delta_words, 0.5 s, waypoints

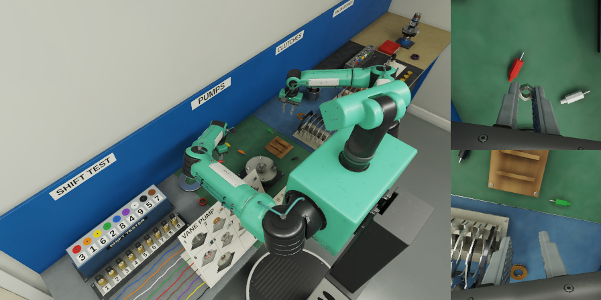R 306 1074 1148, 0 100 0, -92 0 39, 32. L -55 1199 949, -1 100 -1, 40 0 -91, 16. Base. Camera 1273, -2 77 64, 100 2 0

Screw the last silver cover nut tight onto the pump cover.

R right 0 L right 46 up 9 near 1 ccw 40 close 16 B500500500
